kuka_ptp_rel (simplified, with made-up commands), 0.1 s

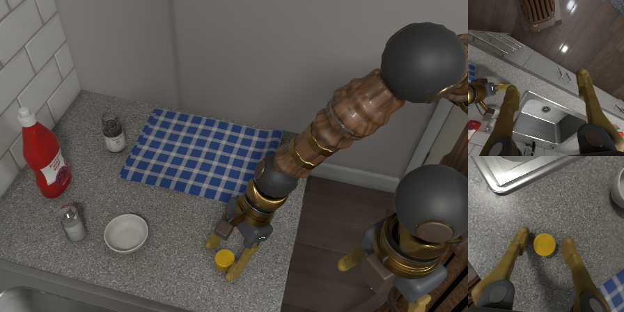R joints 129 -15 -16 114 129 -24 60, 519 -262 22, 49 1 -87, 3 -100 1, 60. L joints 148 -7 41 88 -18 -64 47, 430 -15 235, 0 0 -100, 0 100 0, 100. Torso joints 437. Camera 723 97 789, -34 -56 -76, -86 50 2

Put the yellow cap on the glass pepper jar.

R: PTP_REL {A1 0.05, A2 -0.20, A3 -0.02, A4 0.22, A5 0.21, A6 -0.16, A7 -0.08}
